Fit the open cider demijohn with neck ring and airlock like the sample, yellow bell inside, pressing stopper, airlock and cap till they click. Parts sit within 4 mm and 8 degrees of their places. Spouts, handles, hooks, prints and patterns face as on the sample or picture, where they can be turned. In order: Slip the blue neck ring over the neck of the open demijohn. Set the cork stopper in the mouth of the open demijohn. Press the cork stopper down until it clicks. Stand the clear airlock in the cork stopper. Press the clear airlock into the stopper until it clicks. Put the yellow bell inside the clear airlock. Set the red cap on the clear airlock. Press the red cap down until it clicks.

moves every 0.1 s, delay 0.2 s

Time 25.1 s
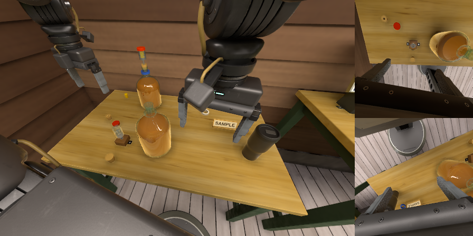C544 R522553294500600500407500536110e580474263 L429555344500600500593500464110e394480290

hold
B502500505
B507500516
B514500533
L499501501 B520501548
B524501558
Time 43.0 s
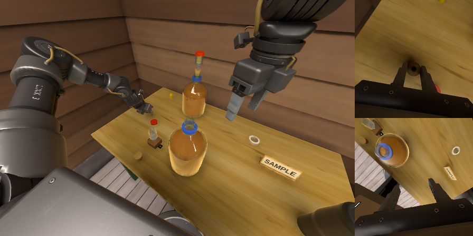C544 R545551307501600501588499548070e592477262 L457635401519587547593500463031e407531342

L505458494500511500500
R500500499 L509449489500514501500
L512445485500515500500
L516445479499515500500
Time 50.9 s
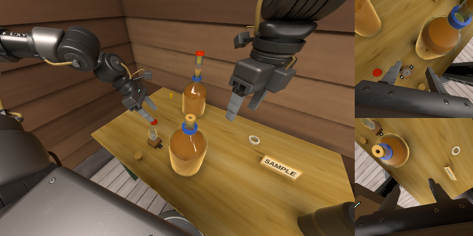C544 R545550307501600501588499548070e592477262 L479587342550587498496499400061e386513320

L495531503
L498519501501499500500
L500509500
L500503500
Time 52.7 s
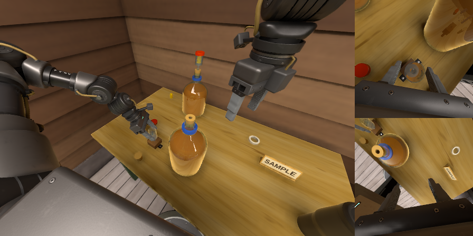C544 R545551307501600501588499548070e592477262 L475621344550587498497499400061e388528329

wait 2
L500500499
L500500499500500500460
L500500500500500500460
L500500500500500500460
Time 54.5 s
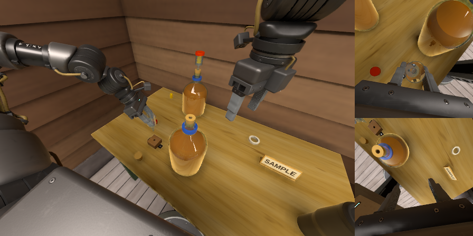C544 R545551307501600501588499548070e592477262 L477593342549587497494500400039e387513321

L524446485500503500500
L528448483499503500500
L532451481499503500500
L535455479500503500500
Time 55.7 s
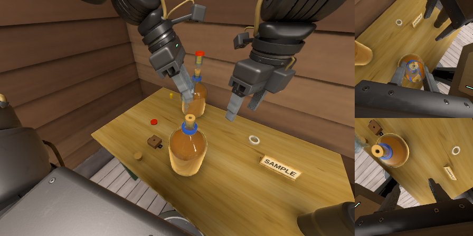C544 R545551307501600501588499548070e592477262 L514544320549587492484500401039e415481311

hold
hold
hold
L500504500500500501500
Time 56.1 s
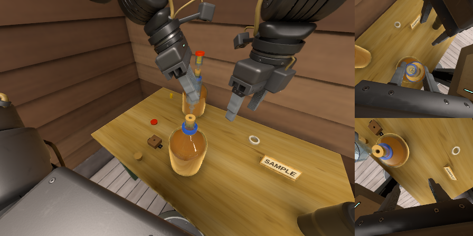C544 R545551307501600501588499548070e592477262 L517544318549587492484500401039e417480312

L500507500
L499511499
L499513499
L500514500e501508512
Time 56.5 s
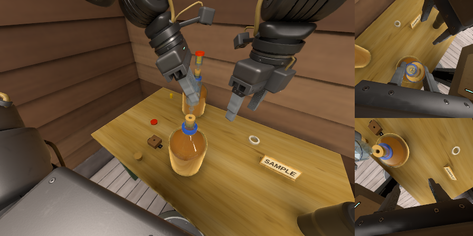C544 R545551307501600501588499548070e592477262 L517546318549587492484500401039e417480312

L500515500e502512516
L500514500e502511513
L500511500500500500511
L500506500
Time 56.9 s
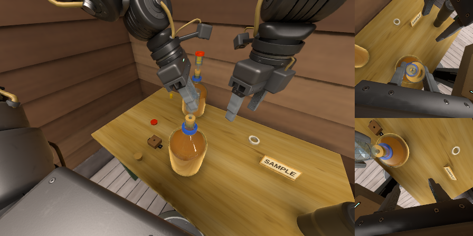C544 R545551307501600501588499548070e592477262 L517552318549587492483500401039e418483316

hold
hold
hold
hold
L500494500
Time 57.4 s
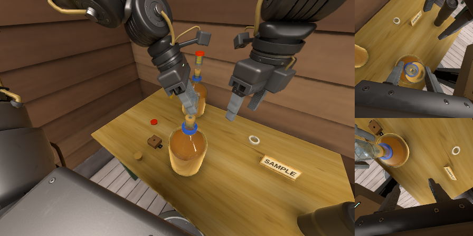C544 R545551307501600501588499548070e592477262 L517554318549587492483500401050e418485318

L500488500
L500478499
L500472499
L500474500
L500482500
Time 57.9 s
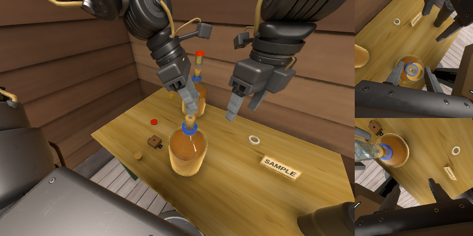C544 R545551307501600501588499548070e592477262 L517550318549587492483500401050e417483316

L500491500
hold
hold
L500500500500500500478
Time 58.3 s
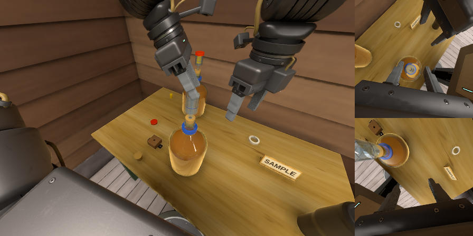C544 R545551307501600501588499548070e592477262 L517542318549587492484500401050e417481313

hold
hold
hold
L500501500
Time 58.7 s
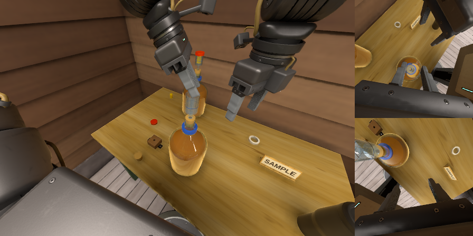C544 R545551307501600501588499548070e592477262 L517542318549587492484500401029e417481312

L500504499
L500508499
L500510500
L500512501
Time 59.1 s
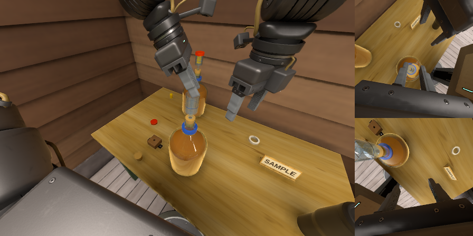C544 R545551307501600501588499548070e592477262 L517543318549587492484500401028e417481313

L500513501
L500515502
L500516502
hold
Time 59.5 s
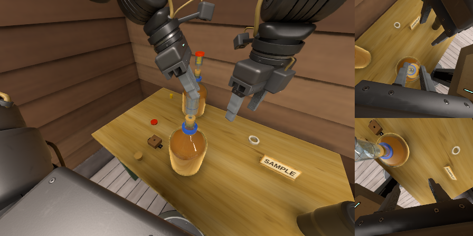C544 R545551307501600501588499548070e592477263 L517544318550586492483500401028e417482314

hold
L500511503
L500505503e505500502
L500494502
L501484501
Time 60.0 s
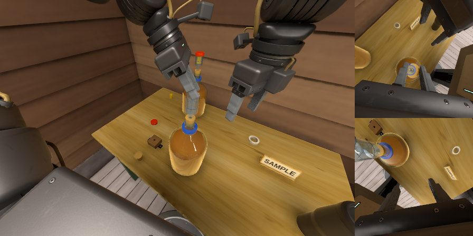C544 R545551307501600501588499548070e592477263 L517543319550586492483500401028e416482314

L501478500
L500482498
L500491499
hold
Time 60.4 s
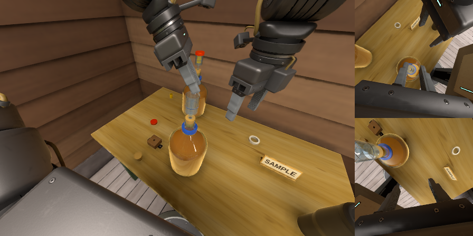C544 R545551307501600500588499548070e592477262 L517538318549587491483500401028e417480311

hold
hold
hold
B500500497
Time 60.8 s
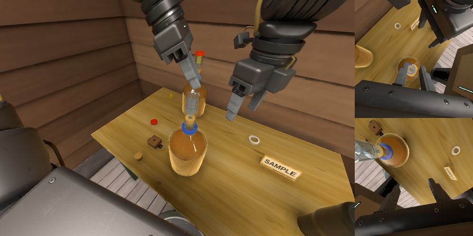C544 R545551307501600501588499548070e592477262 L517536318548587492484500401028e417480310

B500500488
B500500474
B500500460
R503500499 B500500449
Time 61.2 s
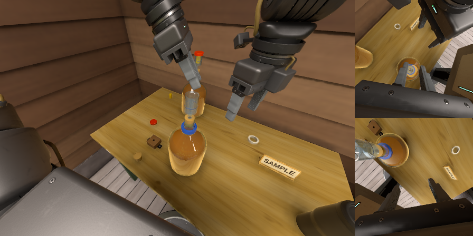C544 R545551307501600501588499548070e592477262 L517536318549587492484500401028e417480311

L502500499 B500500440
B500500433
B500500428
L501500500 B500500427
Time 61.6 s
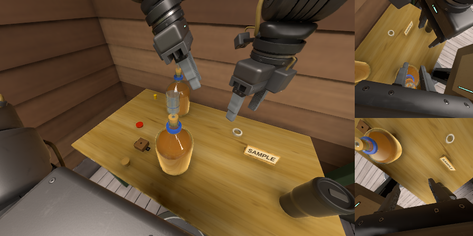C544 R545551307501600501588499548070e592477262 L517536318549587492484500401028e417480311

B500500427
B500500429
B500500435
B500500443
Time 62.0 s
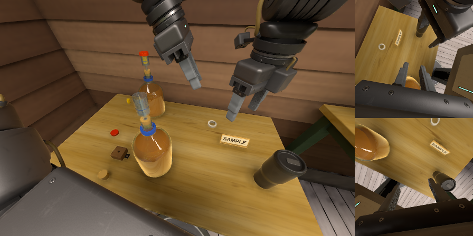C544 R545551307501600501588499548070e592477262 L517536318548587492484500401028e417480311

B500500453
B500500465
L498500500 B500500477
R499500500 B500500490
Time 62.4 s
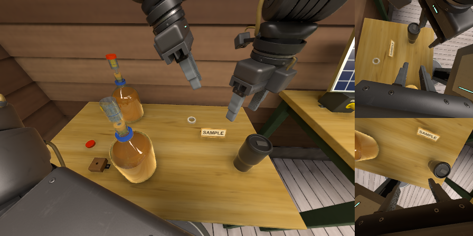C544 R545551307500600501588499548070e592477262 L517536318548587492484500401028e417480311

R498500500
hold
L499500500
hold
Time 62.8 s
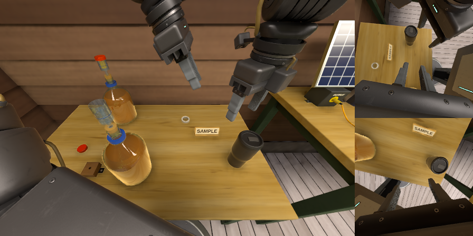C544 R545551307500600501588499548070e592477262 L517536318548587492484500401028e417480311

hold
R500500500
hold
hold
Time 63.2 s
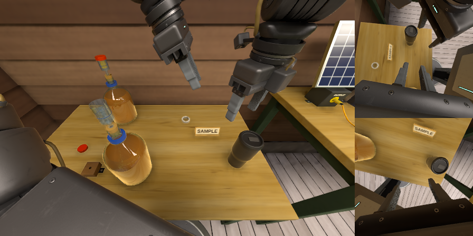C544 R545551307501600501588499548070e592477262 L517536318548587492484500401028e417480311

hold
hold
L495500503500498500517
L488500507500496500500
L475500515500493500500
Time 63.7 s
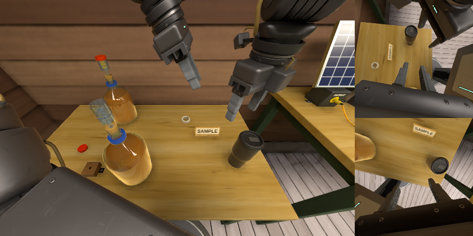C544 R545551307501600501588499548070e592477262 L517536318549587492484500401028e417480311

L464501521500490501500
L455502526500486501500
L451502529500484501500
L450503530500484501500e466515490
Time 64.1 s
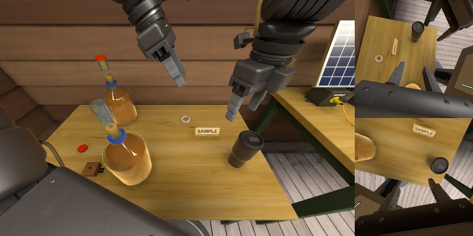C544 R545551307501600501588499548070e592477262 L506537325549587497495500400045e409482309

L449505530500484502500e469516491
L449506531500484502500
L450507531500484502500
L449508531500484502500
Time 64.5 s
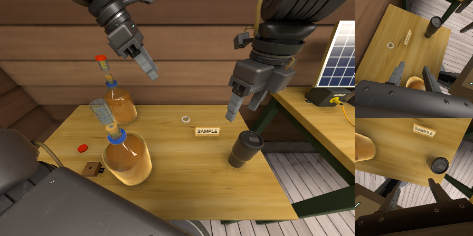C544 R545551307501600501588499548070e592477262 L486538337547588508517499401045e395488304

L449509529500484502500
L449510529500484502500
L449511530500484502500
L449513530500484502500e484518498
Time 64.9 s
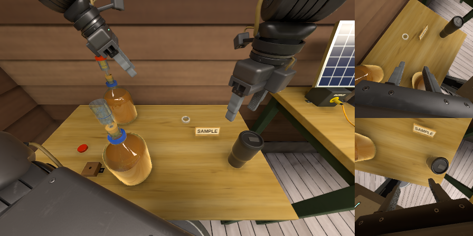C544 R545551307501600501588499548070e592477262 L465542349543589517538499407045e385494300

L450514530500484502500e486514496
L450515530500484502500e489509493
L450515530500483501500e491504491
L450517529500483501500e493504493
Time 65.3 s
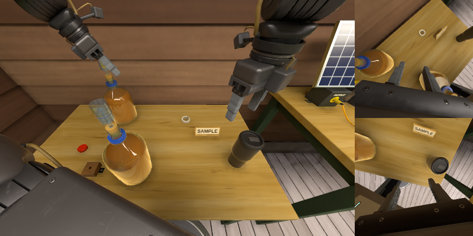C544 R545551307501600501588499548070e592477262 L445547360537589525557499418045e378500298

L450518529500483502500e493508498
L450520529500484502500e494511503
L451521529499484501500e496508502
L451523528499484501500e499504502
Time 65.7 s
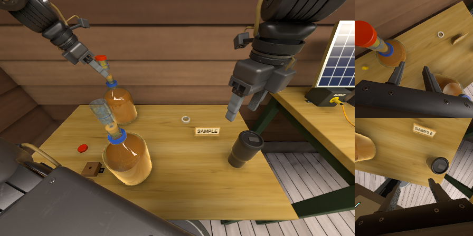C544 R545551307501600501588499548070e592477262 L425554372530590532574499433045e375503296

L451524528500483502500
L452525527500483502500
L453527526500483501500
L454529526499484501500
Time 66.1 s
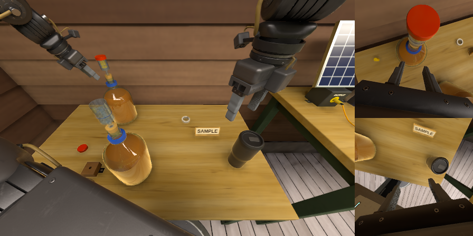C544 R545551307501600501588499548070e592477262 L406563383521591536587499450045e373506297

L455531526499484501500
L456533525500484501500
L458534524500483501500
L459537522500483501500
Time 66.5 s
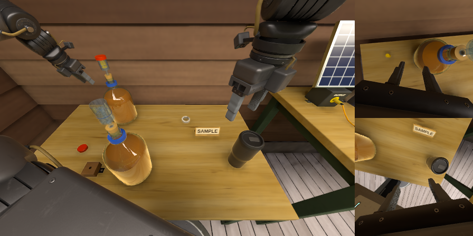C544 R545551307501600501588499548070e592477262 L388575392513592538595499470045e374512303

L461539521500484501500
L464543520500484501500
L467545519499484501500
L471548516499483501500
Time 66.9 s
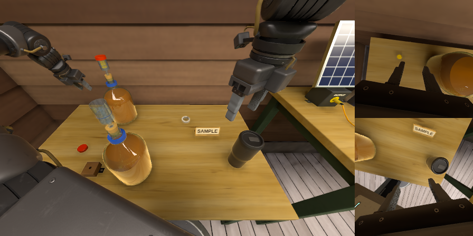C544 R545551307501600501588499548070e592477262 L372591401504592539600499492045e375519310

L476550514500484501500
L481550510500485500500
L487546507500486500500
L493533505501490500500
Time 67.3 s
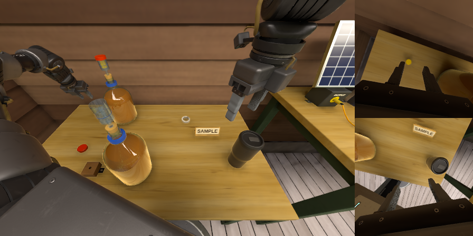C544 R545551307501600501588499548070e592477262 L361610407495593537599500514045e378528320

L497521503501494500500
L499509501
hold
L500500500
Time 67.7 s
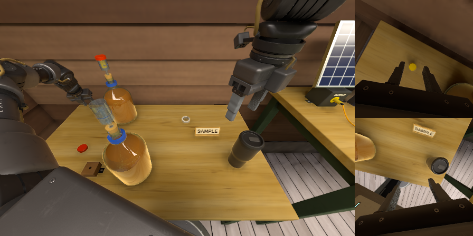C544 R545551307501600501588499548070e592477262 L358623408490593536596500526045e381537325

hold
hold
L500504500
L501508500
L501515500
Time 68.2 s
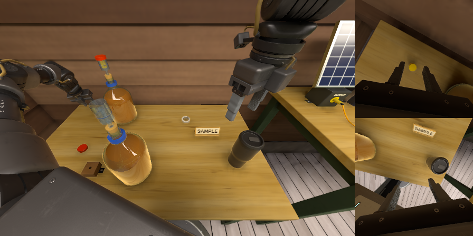C544 R545551307501600501588499548070e592477262 L358623408490593536596500526045e381537325

L500520501500499500500
L500518501
L500512500
L500506499
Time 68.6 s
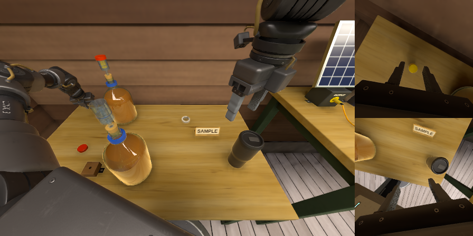C544 R545551307501600501588499548070e592477262 L358630408490593536596500527045e381540326

hold
hold
hold
L500499500500500500474
hold
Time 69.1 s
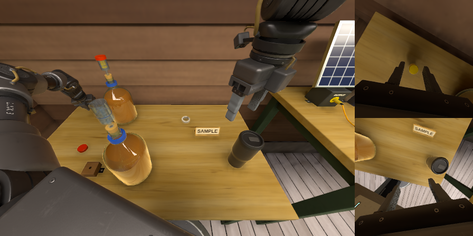C544 R545551307501600501588499548070e592477262 L358632408490593536596500527045e382542327

hold
L501500500
hold
hold
L500499500
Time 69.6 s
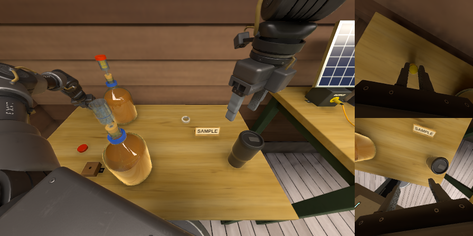C544 R545551307501600501588499548070e592477262 L358632408490593536596500527022e382542327

L500493500500501500500
L501485500500503500500
L503470498500506500500
L505457495500510501500e495472490
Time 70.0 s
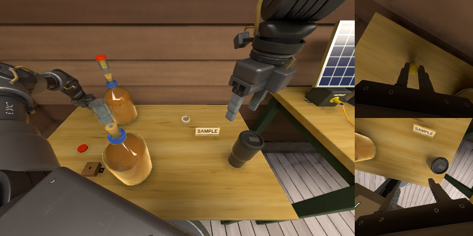C544 R545551307501600501588499548070e592477262 L358631408490593536596500527022e382542326

L509447493500513500500
L511443489499514500500
L515443486499515500500
L518444483499515500500
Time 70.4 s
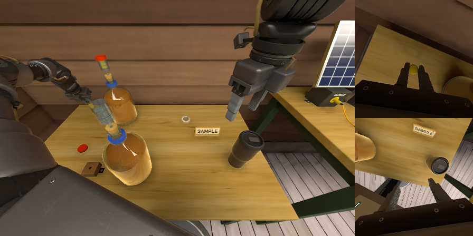C544 R545551307501600501588499548070e592477262 L360616407494592538599500515022e379532322

L522446479500515500500
L524448477500515500500
L527451474499515500500
L529453472499515500500
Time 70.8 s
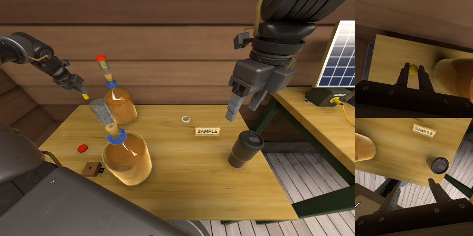C544 R545551307501600500588499548070e592477262 L366593400502593538600500494022e376520312

L531456470499515500500
L532458468499515500500
L534459466499515500500
L535461465499515500500
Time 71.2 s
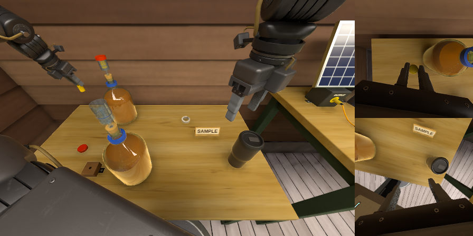C544 R545551307501600501588499548070e592477262 L377575390509593537597500474022e373510301

L536464464499515500500
L538467463499515499500e504477472
L538469462500515499500e505476471
L539471460500516500500
